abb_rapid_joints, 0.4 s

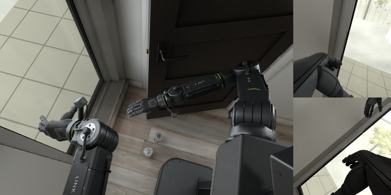R joints -26 59 -11 116 -20 2 57, 423 -259 887, 53 23 -81, 65 50 57, 81, tips 13 -10 103, 18 89 104, 3 90 105, -11 90 102, -24 88 86. L joints 110 13 -100 96 48 -72 154, 601 -87 1214, 49 -62 -62, -77 -64 2, 81, tips 13 10 103, 18 -89 104, 3 -90 105, -11 -90 102, -24 -88 86. Torso joints 788. Camera 310 29 1741, 11 -40 -91, -96 -28 1
T_ROB_R: MoveAbsJ [-26.0,59.1,-10.8,115.7,-19.9,2.1,57.5], vmax, fine, tool0;
T_ROB_R: g_MoveTo 80.6;
T_ROB_R: Set_thumb [12.6,-10.4,103.3];
T_ROB_R: Set_index [17.7,89.0,104.3];
T_ROB_R: Set_middle [3.3,89.7,105.3];
T_ROB_R: Set_ring [-10.5,90.0,102.2];
T_ROB_R: Set_little [-23.6,87.9,85.7];
T_ROB_L: MoveAbsJ [109.8,12.5,-100.3,96.5,48.3,-72.1,154.3], vmax, fine, tool0;
T_ROB_L: g_MoveTo 80.6;
T_ROB_L: Set_thumb [12.7,10.3,103.3];
T_ROB_L: Set_index [17.7,-89.0,104.3];
T_ROB_L: Set_middle [3.3,-89.5,105.3];
T_ROB_L: Set_ring [-10.5,-90.1,102.1];
T_ROB_L: Set_little [-23.6,-87.9,85.7];
Set_torso [787.7];

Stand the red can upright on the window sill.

T_ROB_R: MoveAbsJ [-37.9,40.4,-10.1,112.8,0.0,-15.3,75.3], vmax, fine, tool0;
T_ROB_R: Set_index [17.8,89.0,104.3];
T_ROB_R: Set_middle [3.3,89.6,105.3];
T_ROB_R: Set_ring [-10.6,89.9,102.2];
T_ROB_L: MoveAbsJ [109.7,12.4,-100.3,96.2,48.3,-72.1,154.2], vmax, fine, tool0;
